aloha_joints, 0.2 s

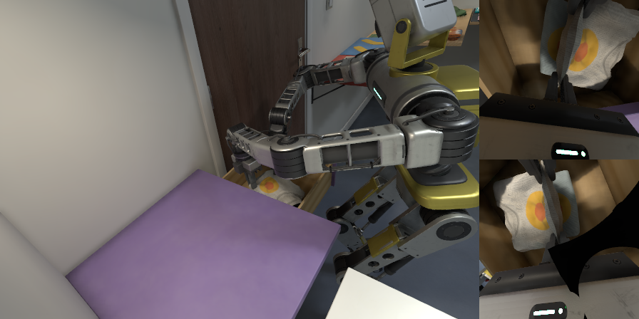R joints 71 39 -90 110 -110 66 -150, 412 -67 93, 13 30 -95, 69 -71 -13, 6. L joints 82 3 -100 60 92 -84 -79, 490 8 91, -11 7 -99, -69 71 13, 7. Torso joints 332. Base. Camera 340 709 719, 20 -79 -58, -98 -14 -15
[1.438, 0.052, -1.746, 1.041, 1.601, -1.471, -1.374, 0.06, 1.236, 0.684, -1.563, 1.928, -1.917, 1.146, -2.625, 0.06, 0.332, 0.000, 0.000, 0.000]

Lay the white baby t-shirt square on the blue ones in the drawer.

[1.433, 0.041, -1.746, 1.023, 1.599, -1.470, -1.380, 0.06, 1.233, 0.684, -1.564, 1.922, -1.918, 1.142, -2.631, 0.06, 0.332, 0.000, 0.000, 0.000]
